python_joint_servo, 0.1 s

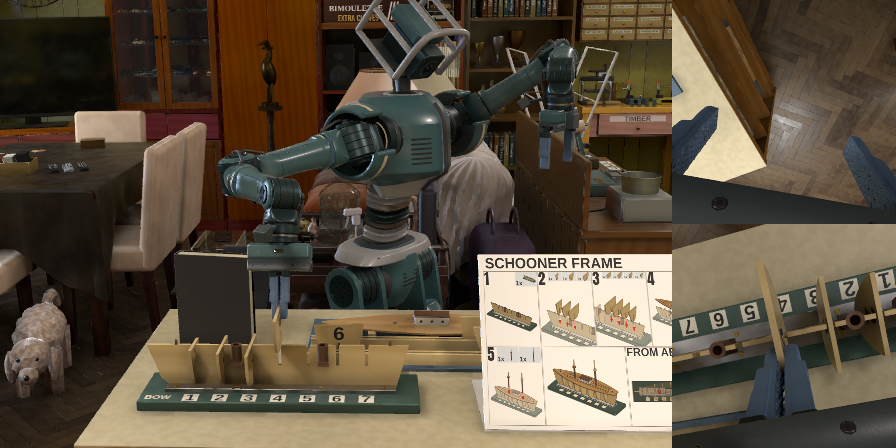R joints 113 107 -108 81 -107 76 29, 291 -733 154, 21 -27 -94, -80 -60 0, 4. L joints 129 30 -109 104 -57 86 -114, 404 101 318, 0 0 -100, 0 100 0, 110. Torso joints 492. Base. Camera 1262 -1717 667, -63 74 -25, 76 65 -2
right.servo_j([1.975, 1.868, -1.877, 1.411, -1.861, 1.323, 0.498])
right.gripper.move(0.004)
left.servo_j([2.257, 0.528, -1.899, 1.808, -0.994, 1.492, -1.982])
left.gripper.move(0.110)
torso.move(0.492)
base.move(0.000, 0.000, 0.000)

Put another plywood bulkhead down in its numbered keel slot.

right.servo_j([1.960, 1.867, -1.916, 1.401, -1.848, 1.273, 0.504])
right.gripper.move(0.000)
left.servo_j([2.257, 0.525, -1.899, 1.806, -0.993, 1.493, -1.982])
